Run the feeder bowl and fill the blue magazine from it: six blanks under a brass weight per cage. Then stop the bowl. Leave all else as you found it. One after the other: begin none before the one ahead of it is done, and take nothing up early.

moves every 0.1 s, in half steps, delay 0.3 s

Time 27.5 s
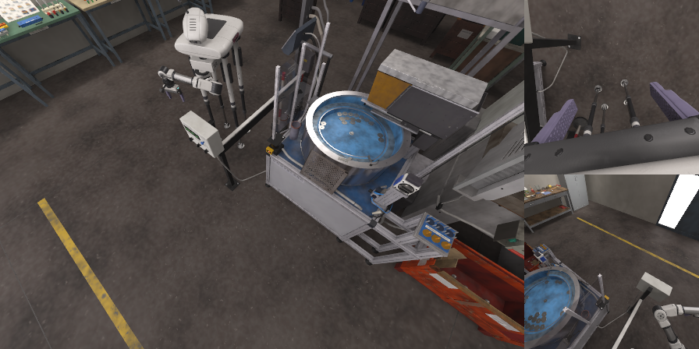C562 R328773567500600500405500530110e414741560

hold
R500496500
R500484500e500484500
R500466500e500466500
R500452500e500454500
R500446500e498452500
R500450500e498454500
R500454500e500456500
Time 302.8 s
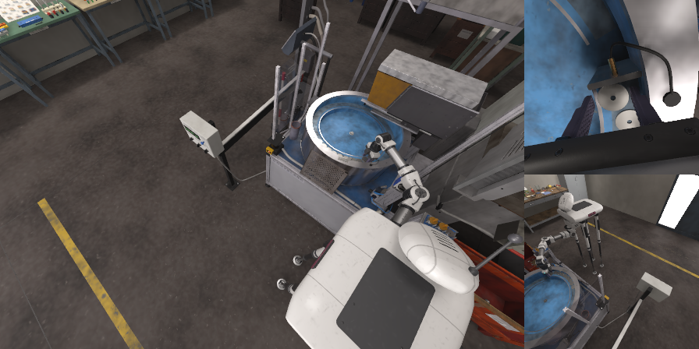C562 R681792431500600502503502400054e700740341

R500502500500500500460
R500502500500500500490
R500502500500500500490
R500502500500500500490
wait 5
R500482500
R500458500
R502426498
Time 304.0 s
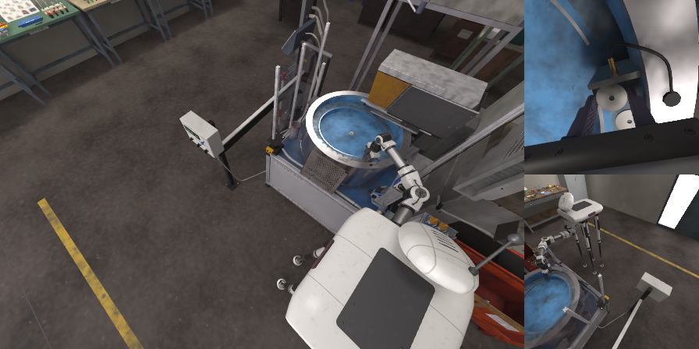C562 R681792431500600502503502400045e700740341

R505406493
R516396483
R525400470500502500500
R541412451
R551428437498504500500
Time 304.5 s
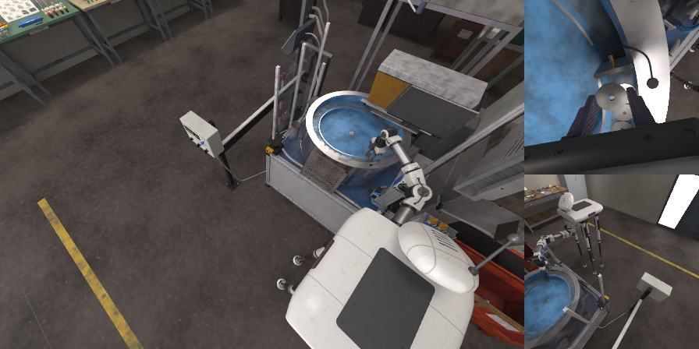C562 R682776430500600503504503400045e698733341

R561446425498508500500
R566460420498512500500
R570472416498514500500
R569482414498516502500
R571492414498518500500
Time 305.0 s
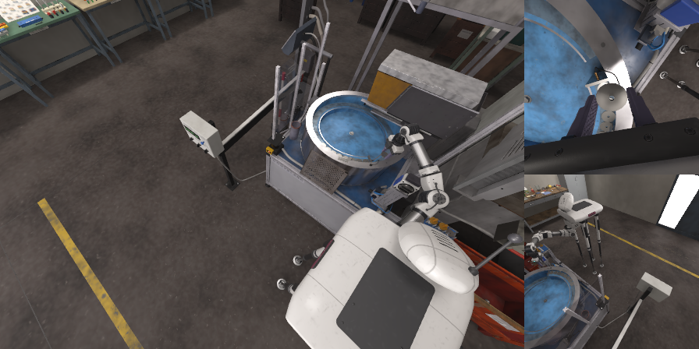C562 R696756413501600502498502400045e707722325

R571498414498518500500
R571500414498518500500
R571500412500518500500
R571500412500518500500
R571500414498518500500
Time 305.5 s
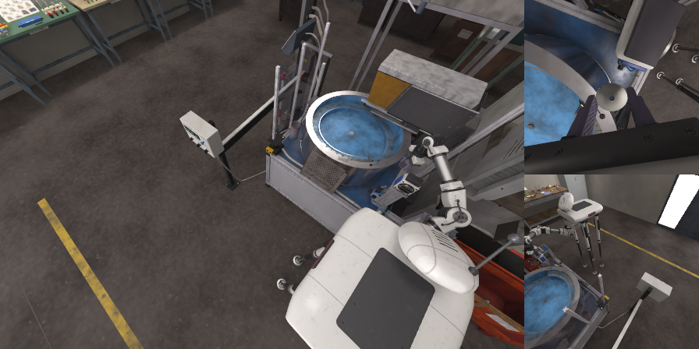C562 R714753391500600502482502402045e717720303

R571500414498518502500
R571500414498518500500
R571500414498518500500
R569498414498516500500
R571500414500516500500
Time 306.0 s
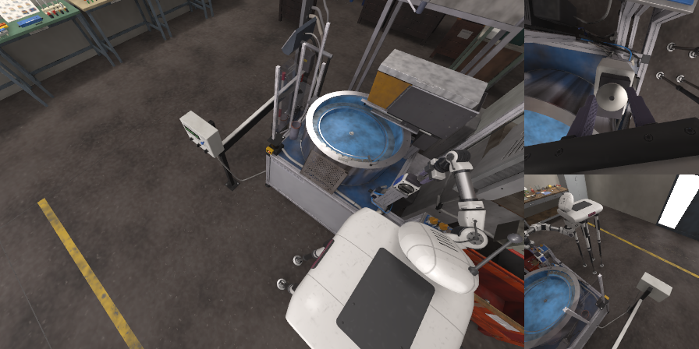C562 R733753368500600501467501406045e722722281

R571502414500518500500
R571506414498518500500
R571510414498518500500
R571516414498518500500
R570520416500518500500
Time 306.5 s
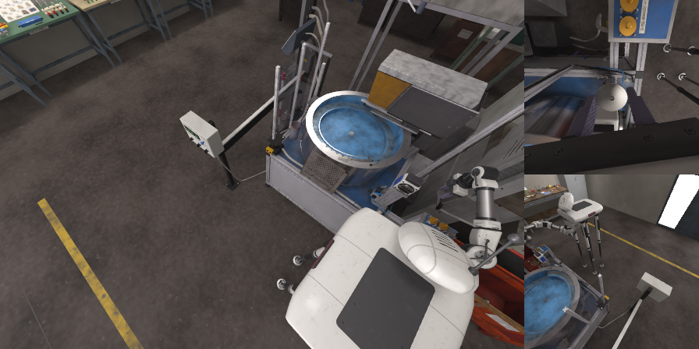C562 R751754345500600501452501412045e722723264

R568526416500518498500
R566534418500516498500
R564546421498514500500
R561558427498510500500
R555572437500506500500
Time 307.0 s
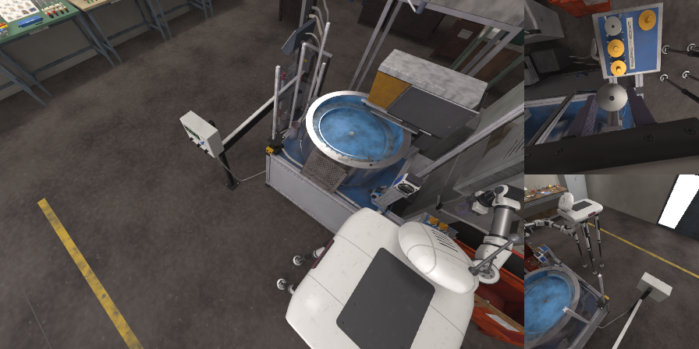C562 R767759325500600501440501420045e721727253

R546582444500504500500
R532590458
R520592474
R510580488
R505558495
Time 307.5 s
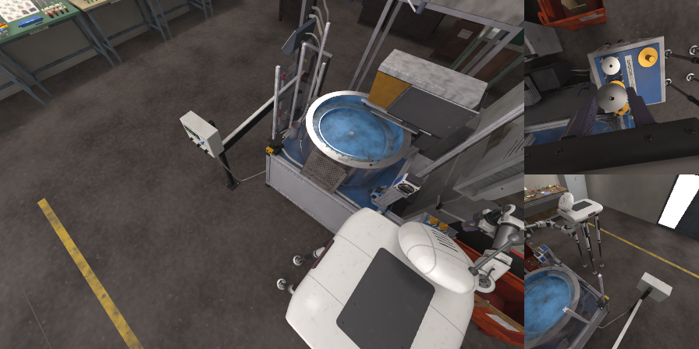C562 R782779307499600500435500424045e721738243

R502530498
hold
hold
hold
hold
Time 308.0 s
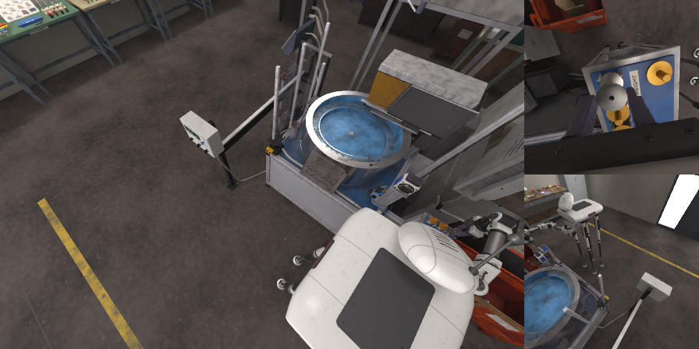C562 R784792306500600500435500424045e721744241

R500506500
R500516500
R500530500
R500540500
R500544500
R500544500
R500534500
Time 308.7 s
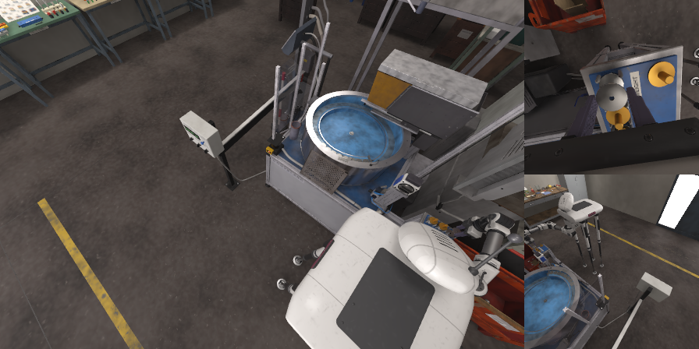C562 R784796306500600500435500424045e721747241

R500524500500500500510
hold
R500504500
hold
hold
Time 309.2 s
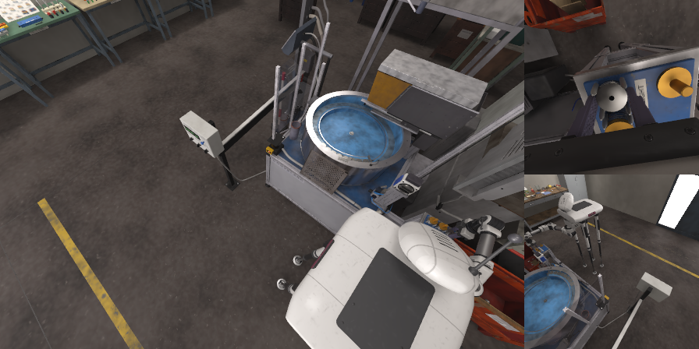C562 R784805305500600500435500424045e721750240

hold
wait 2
R500478500
R500454500
R498426502
R497408505
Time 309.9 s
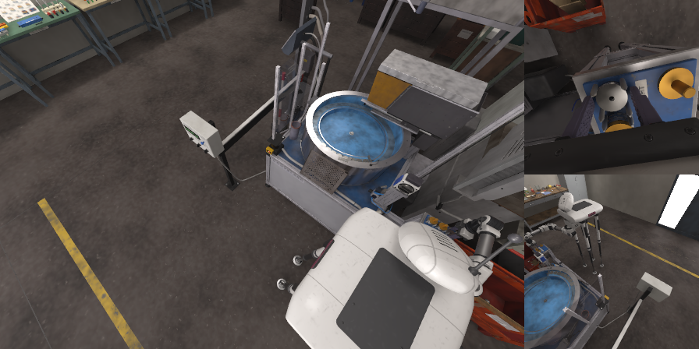C562 R784805305500600500435499424055e721750240

R490396512
R481396521
R471400535500498500500
R463408546500496500500
R453420560500492500500
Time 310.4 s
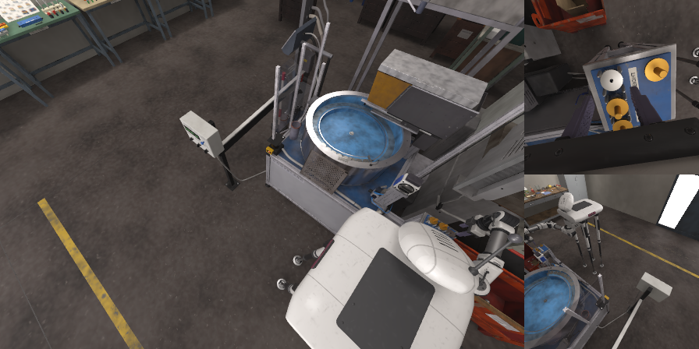C562 R783786307500600500435500424055e721741242

R444432568500490500500
R439446575500486500500
R436456579500484500500
R432466584502482500500
R430474584502482500500
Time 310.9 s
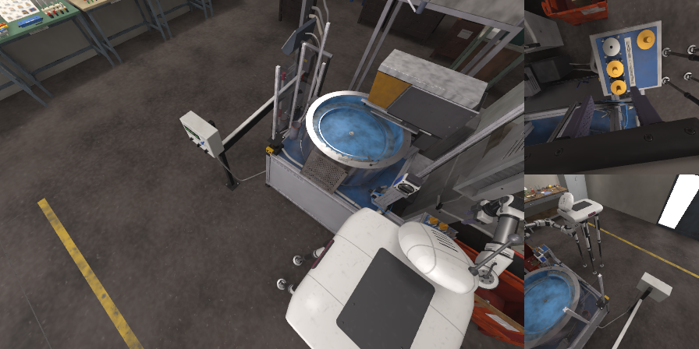C562 R770762321500600500439500420055e720727251

R430482584500482500500
R431486586500482500500
R429490588500482502500
R429496586502482502500
R431498586502482500500
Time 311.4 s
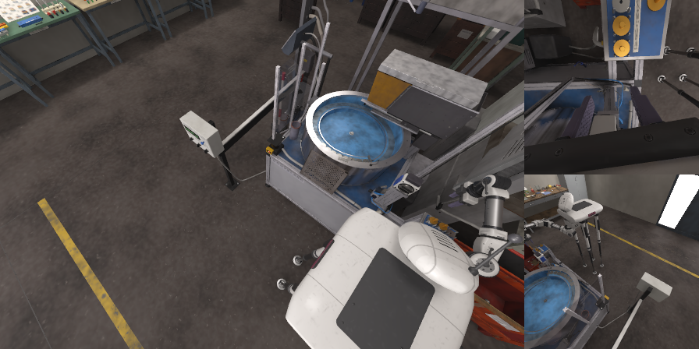C562 R755755341501600500452501412055e721724261

R431500586502482500500
R429500588500484500500
R429500588500484500500
R429500586502482500500
R429500586502482500500
